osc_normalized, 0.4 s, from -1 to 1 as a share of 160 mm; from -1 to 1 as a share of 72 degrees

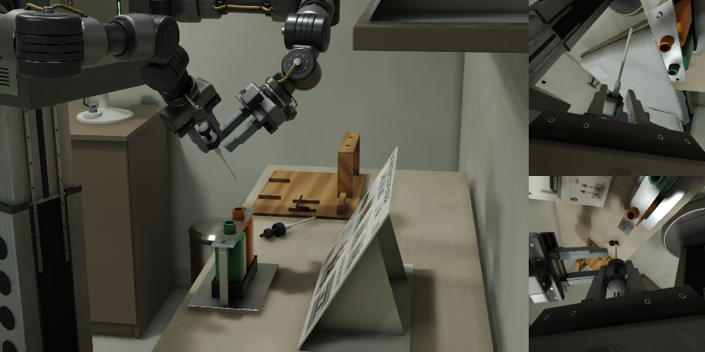R 410 41 300, -1 60 -80, -29 -77 -57, 32. L 425 74 294, -49 -58 -65, 87 -40 -30, 34. Camera 1508 -1240 733, -58 76 -29, 80 60 -1

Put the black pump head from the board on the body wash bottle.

[0.043, -0.096, 0.054, -0.048, -0.086, 0.072, 0.99, 0.091, 0.107, 0.126, 0.000, 0.000, 0.000, 0.39]
